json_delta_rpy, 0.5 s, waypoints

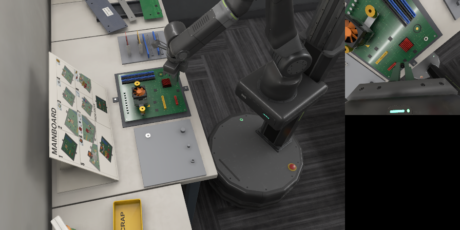R 416 -238 921, 1 0 -100, -91 -42 -1, 11. Base. Camera 948 420 1882, -36 -45 -82, -79 61 1

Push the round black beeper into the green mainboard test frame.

{"arm": {"position": {"x": -42.2, "y": -80.0, "z": -15.1}, "rotation": {"roll": -0.4, "pitch": 0.2, "yaw": 0.0}, "grip": 0.06}, "base": {"forward": -0.1, "left": 0.1, "turn_left": 0.0}}
